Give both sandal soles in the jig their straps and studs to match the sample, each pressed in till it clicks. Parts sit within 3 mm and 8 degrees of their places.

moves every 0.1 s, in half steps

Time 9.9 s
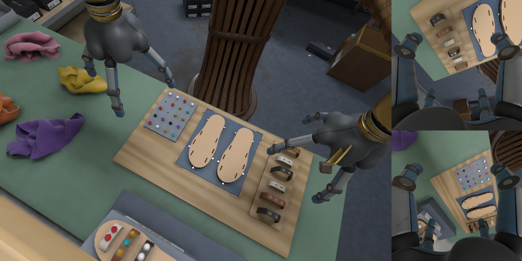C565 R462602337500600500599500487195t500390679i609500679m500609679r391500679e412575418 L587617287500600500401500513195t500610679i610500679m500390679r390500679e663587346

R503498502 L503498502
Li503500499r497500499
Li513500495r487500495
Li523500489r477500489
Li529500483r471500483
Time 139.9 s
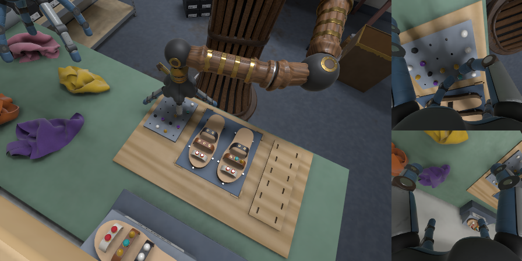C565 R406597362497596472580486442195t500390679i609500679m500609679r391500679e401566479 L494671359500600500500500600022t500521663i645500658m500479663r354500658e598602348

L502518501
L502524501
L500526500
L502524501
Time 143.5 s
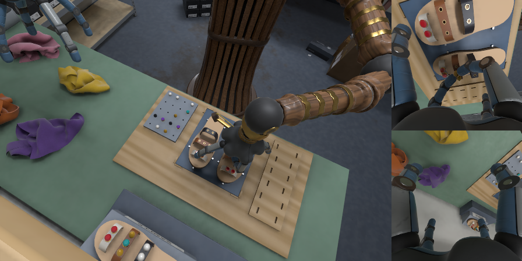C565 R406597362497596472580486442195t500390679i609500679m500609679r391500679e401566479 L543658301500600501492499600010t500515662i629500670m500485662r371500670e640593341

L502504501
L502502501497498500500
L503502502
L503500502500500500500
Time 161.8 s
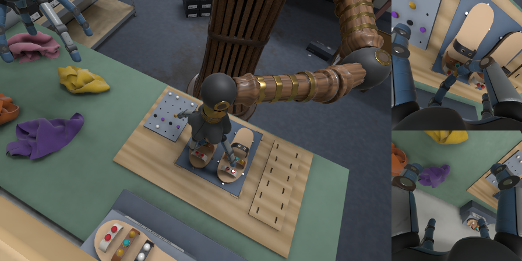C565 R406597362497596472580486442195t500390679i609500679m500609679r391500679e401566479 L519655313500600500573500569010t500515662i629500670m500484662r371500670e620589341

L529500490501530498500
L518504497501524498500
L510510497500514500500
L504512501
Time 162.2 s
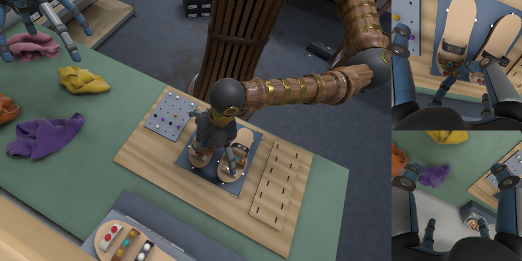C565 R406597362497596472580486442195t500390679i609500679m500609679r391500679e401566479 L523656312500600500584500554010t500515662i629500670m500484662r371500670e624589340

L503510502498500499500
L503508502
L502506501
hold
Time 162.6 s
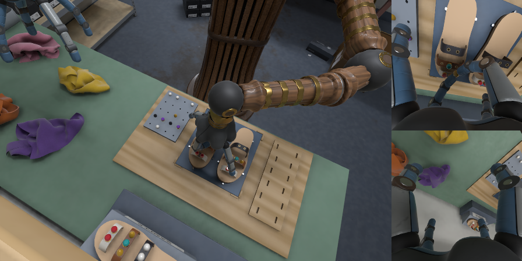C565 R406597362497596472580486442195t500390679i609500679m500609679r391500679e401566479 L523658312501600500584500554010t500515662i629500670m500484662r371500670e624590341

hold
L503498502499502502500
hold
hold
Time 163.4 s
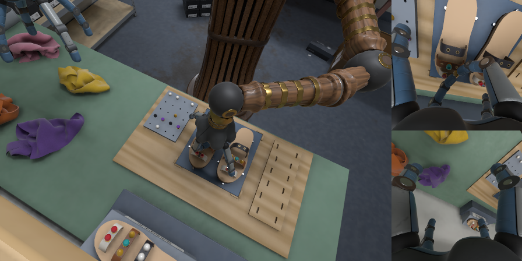C565 R406597362497596472580486442195t500390679i609500679m500609679r391500679e401566479 L523660311500600499585500553010t500515662i629500670m500484662r371500670e624591341

L503510502
L503508502
L503508502
L502510501
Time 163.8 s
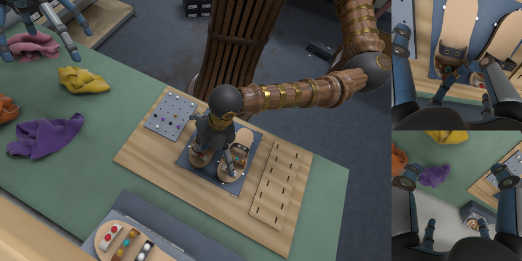C565 R406597362497596472580486442195t500390679i609500679m500609679r391500679e401566479 L523662312500600499585500553010t500515662i629500670m500484662r371500670e624592341

L502508501
L502506501
L503506502
L503508502
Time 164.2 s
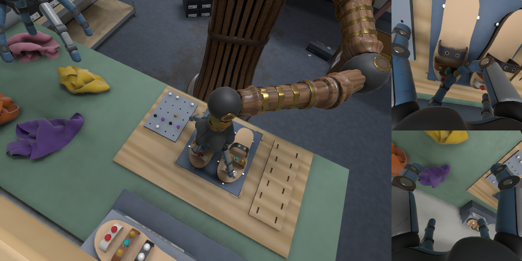C565 R406597362497596472580486442195t500390679i609500679m500609679r391500679e401566479 L523664312500600499585500553010t500515662i629500670m500484662r371500670e624594341

L503506502
L502506501e494498501
L502506501
L502504501
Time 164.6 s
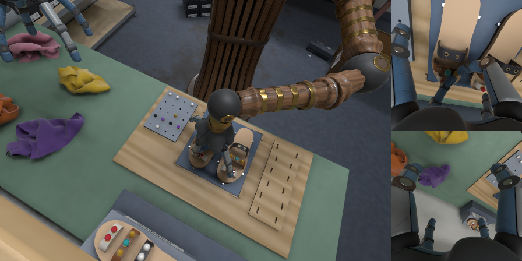C565 R406597362497596472580486442195t500390679i609500679m500609679r391500679e401566479 L523666311500600499585500553010t500514662i629500670m500485662r371500670e624594341

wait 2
L502500501m500501500
L502498501t500499500m500501500
Lt500501500m500499500
L502496501t500502500m500498500
L502490501t500502500m500498500
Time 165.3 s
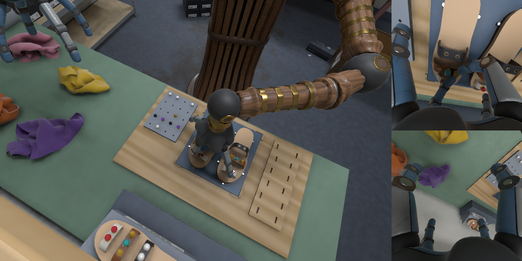C565 R406597362497596472580486442195t500390679i609500679m500609679r391500679e401566479 L523665311500600499585500553013t500516662i629500670m500483662r371500670e624594341

L503482502t500500499m500500499
L503470502t500503500i503500498m500497500r497500498
L503460502t500504501i509500494r491500494
L500466503502496501500i512500492m500497501r488500491
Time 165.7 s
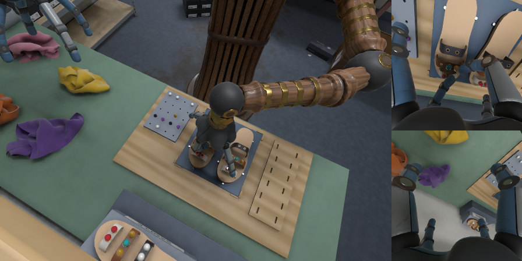C565 R406597362497596472580486442195t500390679i609500679m500609679r391500679e401566479 L523659311500600499585501553019t500519662i635500666m500481662r365500666e624591341

L498478506502488501500i511500492m500498501r488500491
L492490514500478500500t500501500i508500494
L485496522500470500500i505500496r495500496e479498501
L478498528500464500500e473498502
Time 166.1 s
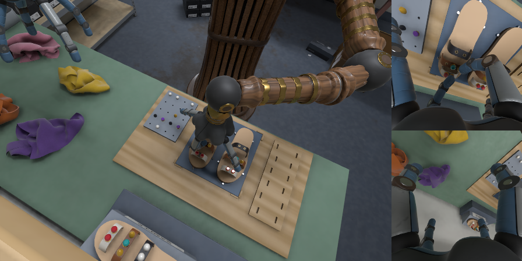C565 R406597362497596472580486442195t500390679i609500679m500609679r391500679e401566479 L520657315500600500573500568021t500521663i645500658m500480662r356500659e623590341

L473498534500462500500i501500499r498500498
L470498540500464500500
L469498539500464500500
L469498539500462500500i502500498
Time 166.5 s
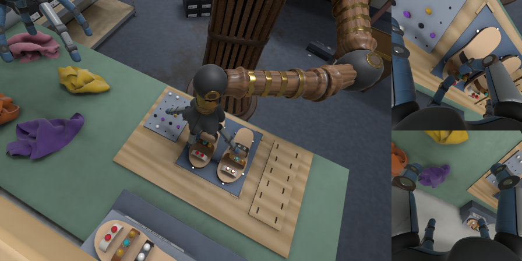C565 R406597362497596472580486442195t500390679i609500679m500609679r391500679e401566479 L513657323500600500550500587021t500521663i644500660m500480663r354500657e617592341

L470498540500462500500e462504506
L470498540500464500500e467504507
L469498539500464500500i503500497e465506508
L470498538500464500500e465506508
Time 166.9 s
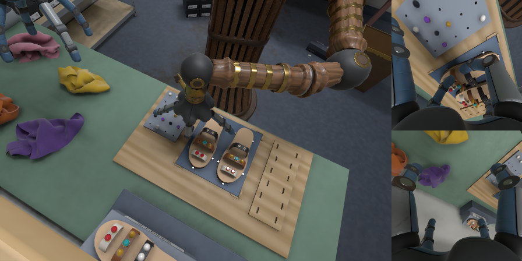C565 R406597362497596472580486442195t500390679i609500679m500609679r391500679e401566479 L506657331501600500523500597021t500521663i644500660m500480663r354500657e610593343

L469498539500464503500e465508508
L469498539500462503500e465504508
L469498539500462500500e463506511
L470498540500464500500e460508512
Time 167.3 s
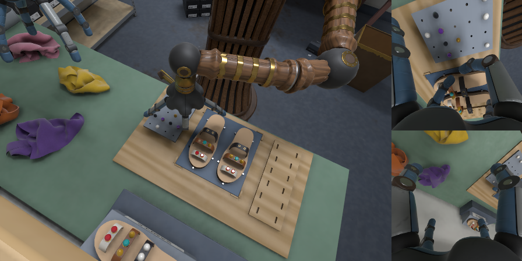C565 R406597362497596472580486442195t500390679i609500679m500609679r391500679e401566479 L498657340501600500493500600021t500521663i644500660m500480663r354500657e603594345

L470500540500464500500e464510513
L470502538500464500500e464506513
L471504536500464500500
L478512531499464502500
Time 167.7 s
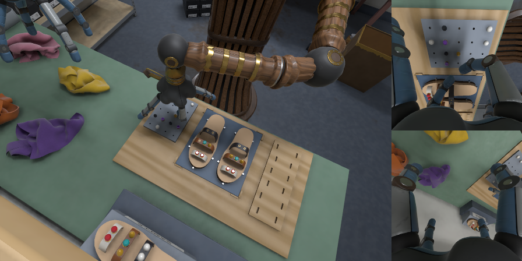C565 R406597362497596472580486442195t500390679i609500679m500609679r391500679e401566479 L492658347501600500465500594021t500521663i644500660m500480663r354500657e596595347

L483524525499466502500
L490536515500476500500
L495544509502488501500
L500542503500494503500
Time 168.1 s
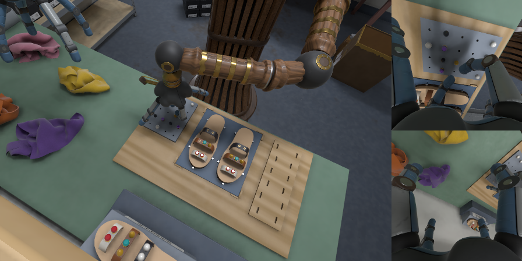C565 R406597362497596472580486442195t500390679i609500679m500609679r391500679e401566479 L489667350501600501451500587021t500521663i644500660m500480663r354500657e593601349

L503534502499498502500e499514504
L503520502
L503508502
L502502501
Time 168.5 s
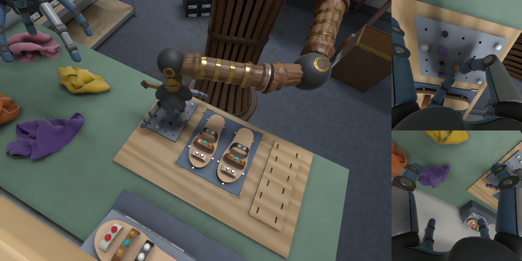C565 R406597362497596472580486442195t500390679i609500679m500609679r391500679e401566479 L489671350500600500450500587021t500521663i644500660m500480663r354500657e594603350

hold
hold
hold
L502508501
L502518501
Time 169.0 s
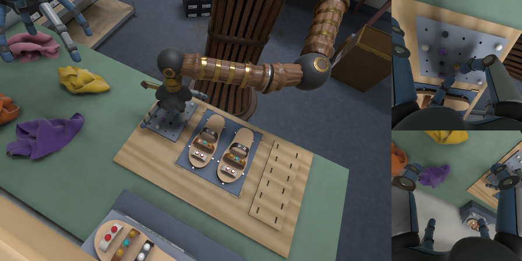C565 R406597362497596472580486442195t500390679i609500679m500609679r391500679e401566479 L489672350500600500450500587021t500521663i644500660m500480663r354500657e594604350

L502526501
L502528501
L502522501
L502516501t500497500i502500498m500502500
